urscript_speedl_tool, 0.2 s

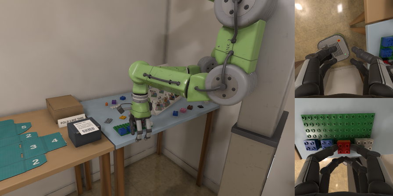R -20 422 801, -2 100 0, 82 1 57, 26, tips 19 -20 145, 18 21 146, -18 5 145, -18 -5 145. L -20 380 618, 0 100 0, -40 0 92, 36, tips 19 26 147, 18 -26 146, -18 -26 146, -18 26 147. Base. Camera 467, 1 34 94, 100 -3 0

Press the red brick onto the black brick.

speedl(in_tool([0.007, -0.004, -0.010, 0.00, 0.00, 0.00]), a=5) # right
rq_move(202) # right
set_thumb([0.000, -0.041, 0.010]) # right
set_index([0.000, 0.066, 0.017]) # right
set_middle([0.000, 0.055, 0.025]) # right
set_ring([0.000, -0.055, 0.025]) # right
speedl(in_tool([0.002, 0.002, 0.001, 0.00, 0.00, 0.00]), a=5) # left
rq_move(182) # left
set_thumb([0.000, 0.000, 0.000]) # left
set_index([0.000, 0.000, 0.000]) # left
set_middle([0.000, 0.000, 0.000]) # left
set_ring([0.000, 0.000, 0.000]) # left
set_base([0.000, 0.000, 0.00])
